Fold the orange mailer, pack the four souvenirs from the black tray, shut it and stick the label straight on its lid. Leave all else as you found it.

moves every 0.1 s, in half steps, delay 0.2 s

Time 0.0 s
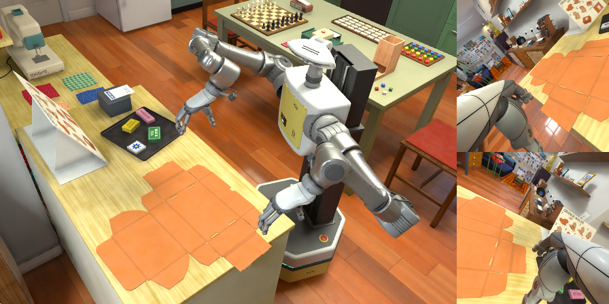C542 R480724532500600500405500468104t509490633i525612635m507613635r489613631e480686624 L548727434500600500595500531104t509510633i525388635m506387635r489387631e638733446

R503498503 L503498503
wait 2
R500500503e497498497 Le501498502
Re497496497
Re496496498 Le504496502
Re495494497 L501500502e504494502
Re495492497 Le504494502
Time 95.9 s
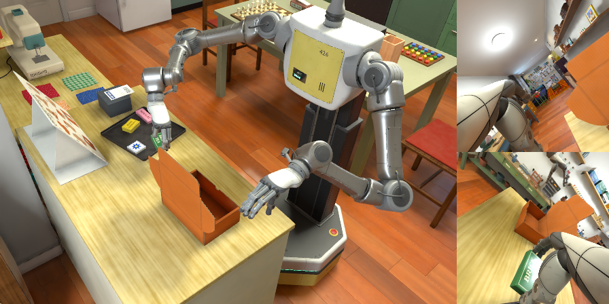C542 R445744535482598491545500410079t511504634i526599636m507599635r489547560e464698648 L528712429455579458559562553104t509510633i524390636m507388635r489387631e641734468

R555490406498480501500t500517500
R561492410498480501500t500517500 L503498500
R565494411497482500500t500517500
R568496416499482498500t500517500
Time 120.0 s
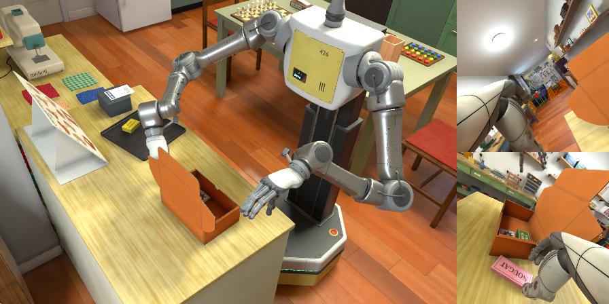C542 R453759506509599493524491403046t514520634i526581635m507582635r489543572e465711618 L528712429455579458559562553104t509510633i524390636m507388635r489387631e641734468

R501532502t501503500i500499500m500498500
R501518502500500500500t501506500i500495500m500495500
Ri500492500m500492500
R503500500t501505500i500496500m500495500
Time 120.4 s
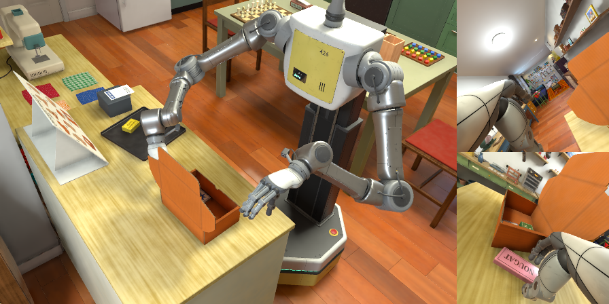C542 R453768506507600494523493403046t514520634i526582635m507582635r489543572e467714617 L528712429455579458559562553104t509510633i524390636m507388635r489387631e641734468

R503500503t501504500i500496500m500495500
R499500514501500504500t501504500i500496500
R496500527502500506500t500501499i499500500m500499499
R495500532503500507500t500506499i499499500m500498499r500500498
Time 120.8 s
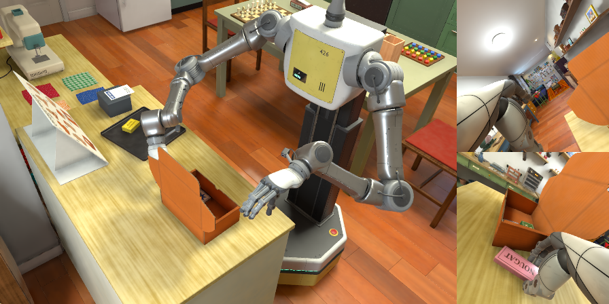C542 R453768507506600494523493403035t514525634i526576635m507576635r489543572e467715617 L528712429455579458559562553104t509510633i524390636m507388635r489387631e641734468

R495500532503500507500t500506499i500498500
R498498520t500502500i501499500m500499500r500500499
R501498507t500499501m500500501r500500502
Rt500498501i500501500r500500502
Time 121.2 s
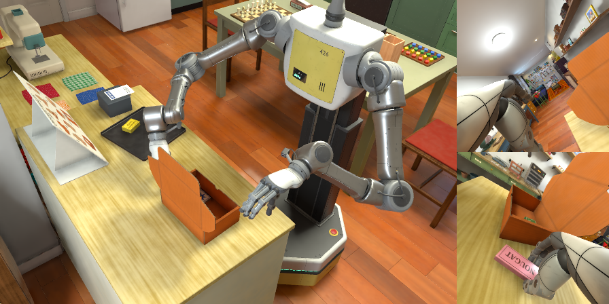C542 R452768513501600497523497403034t514526634i526576635m507576635r489543570e467714622 L528712429455579458559562553104t509510633i524390636m507388635r489387631e641734468

Rt500498500m500501500
Ri500502500m500502500
Rt499496500i500503500m500503500
Rt499492500i500506500m500507500
Rt499491499i500506500m500507500
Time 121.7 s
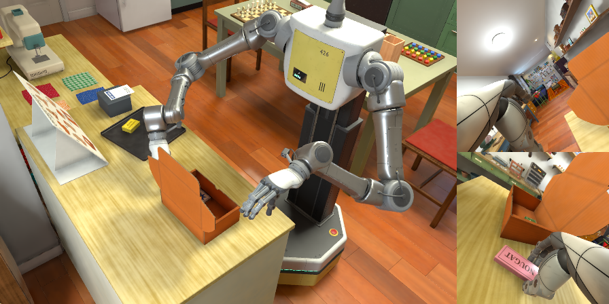C542 R452768513501600497523497403038t514523634i526578635m507578636r489543572e467714623 L528712429455579458559562553104t509510633i524390636m507388635r489387631e641734468

Rt499492499
Rt500498500
Rt500502500
hold
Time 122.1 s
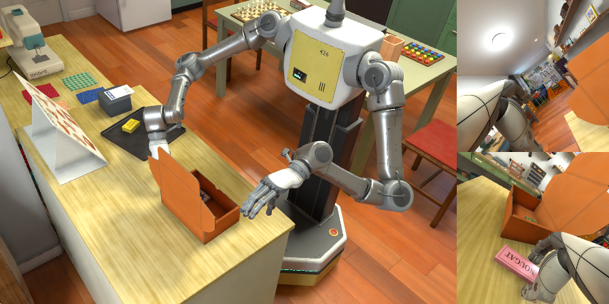C542 R452768513501600497523497403054t513514634i526584635m507585636r489543572e467714623 L528712429455579458559562553104t509510633i524390636m507388635r489387631e641734468

hold
Rt500501500
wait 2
R514498504501500502500
R529498507504500502500
R535500508504500502500
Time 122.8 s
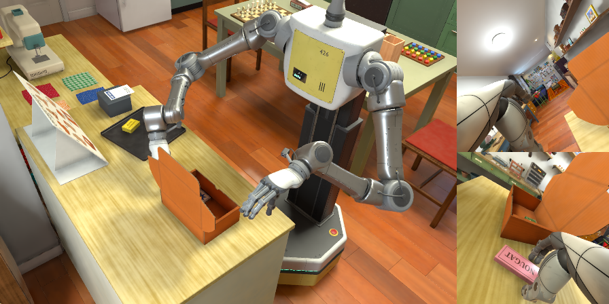C542 R452768513501600497523497403052t513517634i526584635m507585636r489543572e467714623 L528712429455579458559562553104t509510633i524390636m507388635r489387631e641734468

R532500508504500502500
R519498505
R507498502
hold
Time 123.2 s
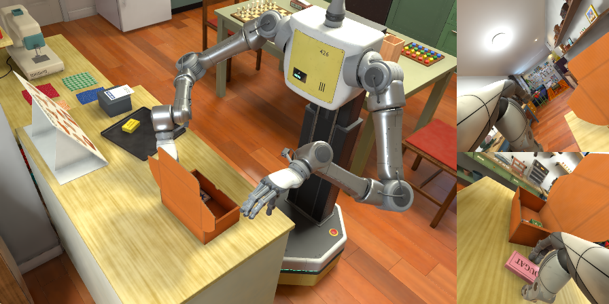C542 R458768514500600500523500403052t513517634i526584635m507585636r489543572e468715624 L528712429455579458559562553104t509510633i524390636m507388635r489387631e641734468

Rt500502500i499498500m500498500
Rt501505500i499494500m500494500
Rt501508500i500491500m500491500
Rt502510500i500490500m500490500
Rt502510501i500495500m500494500
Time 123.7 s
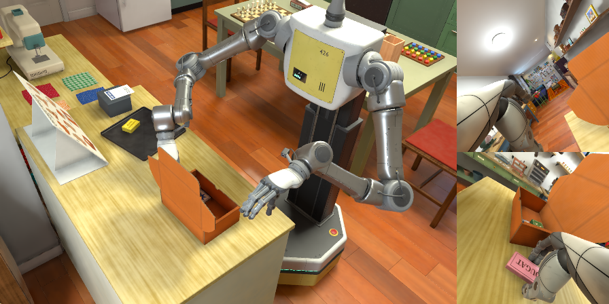C542 R459768514500600500523500403044t514520634i525580636m507581636r489543572e468715624 L528712429455579458559562553104t509510633i524390636m507388635r489387631e641734468

Rt500498500i500499500
Rt500505498i499496499m500496498r500500499
Rt501512496i499492498m500493497r500500497
Rt502519496i499491498m500492497
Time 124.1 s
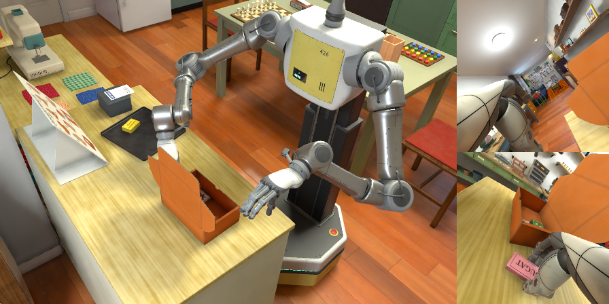C542 R459768514500600500523500403035t514524635i526575636m507575636r489543572e468715624 L528712429455579458559562553104t509510633i524390636m507388635r489387631e641734468

Rt501518496r500500497
Rt501519496i499490498m499491497r500500497
Rt501518496r500500497
Rt501518495r500500497
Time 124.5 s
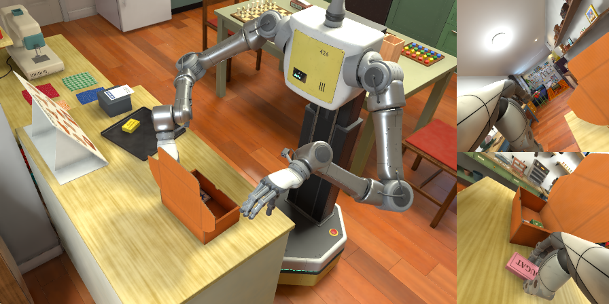C542 R459768514500600500523500403032t515526634i526573635m507574635r489543568e468715624 L528712429455579458559562553104t509510633i524390636m507388635r489387631e641734468

Rt501518495r500501497
Rt501518495r500501497
R501492502t501518495r500501497
R501464502t501518496r500501497
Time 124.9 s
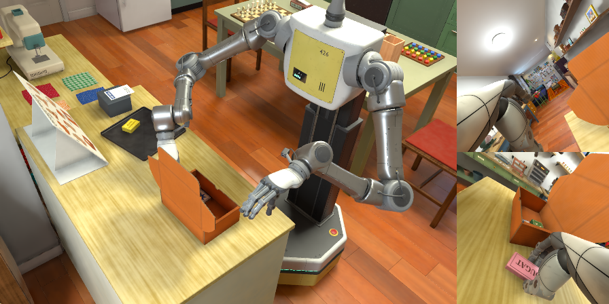C542 R459768514500600500523500403031t515526634i526573636m506573635r489544564e468715624 L528712429455579458559562553104t509510633i524390636m507388635r489387631e641734468

R503432500500498500500t501518496
R506406498500488500500t501518496r500501499
R511396491500478500500t501518496r500502499
R528408467500474500500t501518495
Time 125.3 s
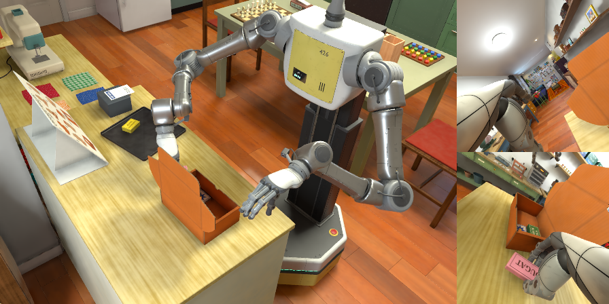C542 R459759514500600500524500403032t514525634i526573636m506573635r489545561e466712625 L528712429455579458559562553104t509510633i524390636m507388635r489387631e641734468

R547434441502474499500t501518495
R562464421502474499500t501518496
R570488415500474500500t501518496
R573498412499474498500t500518496
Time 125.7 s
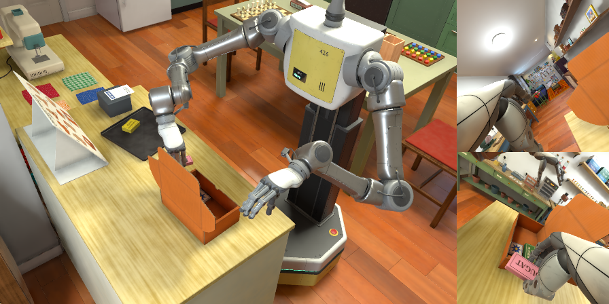C542 R466742505500600500542500409031t514525634i526573636m506573635r489547560e461703616 L528712429455579458559562553104t509510633i524390636m507388635r489387631e641734468

R572500414499474498500t500518496m500492498
R571506416500476500500t500518496
R569512421498478501500t500518495
R561518435498484501500t500518495m500492497
